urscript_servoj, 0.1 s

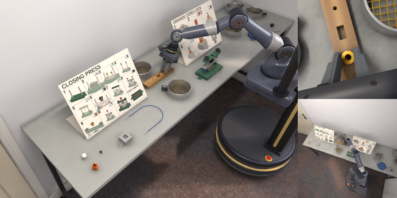R joints -43 64 40 21 59 123, 529 527 41, 1 43 -90, 100 1 2, 23. Torso joints 436. Base. Camera -298 1497 1060, 50 -51 -71, -71 -70 0
servoj([-0.7444, 1.1197, 0.7057, 0.3726, 1.0218, 2.1539])
rq_move(201)
set_torso([0.436])
set_base([0.000, 0.000, 0.0000])

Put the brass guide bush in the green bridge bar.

servoj([-0.7446, 1.1159, 0.7057, 0.3714, 1.0261, 2.1562])
rq_move(215)
